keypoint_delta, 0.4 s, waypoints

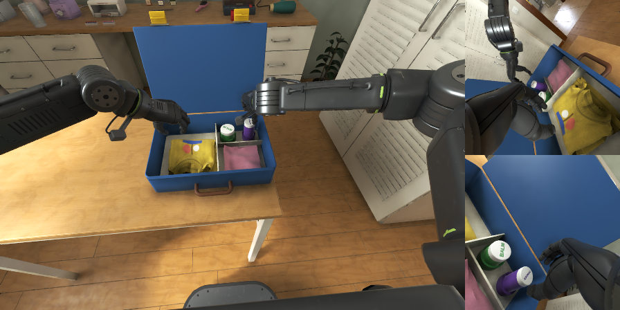R 58 409 488, 10 96 26, -35 -21 91, 47, tips 13 9 105, 18 68 105, 4 69 105, -11 69 102, -23 71 91. L -161 379 383, -8 95 30, -97 -1 -23, 30, tips 13 -18 105, 17 -60 105, 4 -61 105, -11 -61 102, -23 -63 92. Base. Camera 540, 0 79 62, 100 0 0

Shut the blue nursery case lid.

R505478484492500511496497502t500500500i500500500m500500500r500500500l500500500 L500500500t500500499i500500500m500500500r500500500l500500500 B500500500
